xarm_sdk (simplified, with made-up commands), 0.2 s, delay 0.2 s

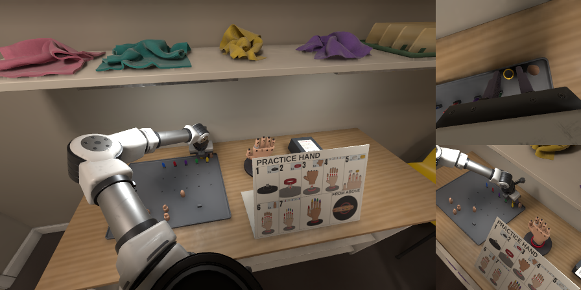R 845 -23 25, 35 -2 -94, -4 -100 0, 34. Base. Camera 253 -13 629, 73 -12 -67, -16 -99 0
arm.set_servo_cartesian([845.2, -23.4, 24.7, 179.8, -20.7, -2.3])
arm.set_gripper_position(260)
base.move(0.0, 0.0, 0.0)

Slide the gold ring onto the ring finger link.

arm.set_servo_cartesian([845.4, -23.6, 20.1, 179.3, -20.8, -2.0])
arm.set_gripper_position(0)
base.move(-0.1, 0.0, 0.0)
